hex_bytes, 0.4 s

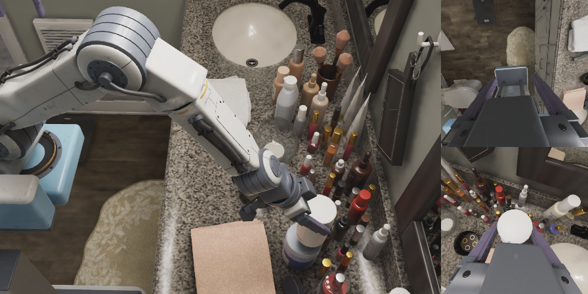R 196 812 434, 56 82 12, 22 0 -98, 67. L -452 626 849, 0 100 0, 100 0 -2, 80. Camera 1026, 0 80 60, 100 0 0

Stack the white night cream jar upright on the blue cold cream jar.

7E57F38158008008004AA8007FF800800800800000
